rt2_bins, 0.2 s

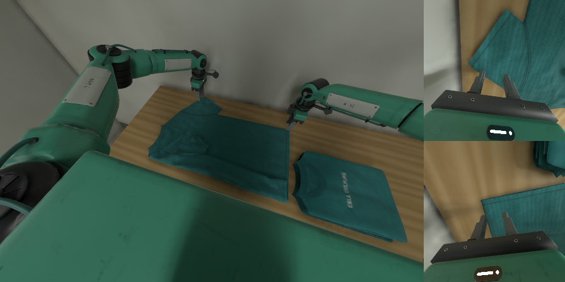R 678 -206 75, -1 0 -100, -100 0 1, 37. L 748 302 68, -1 0 -100, -100 1 1, 43. Base. Head 18 57. Camera 124 22 632, 51 17 -84, 31 -95 0

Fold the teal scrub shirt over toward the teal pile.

0 129 123 115 128 128 128 170 140 119 118 127 127 128 168 128 128 128 128 128
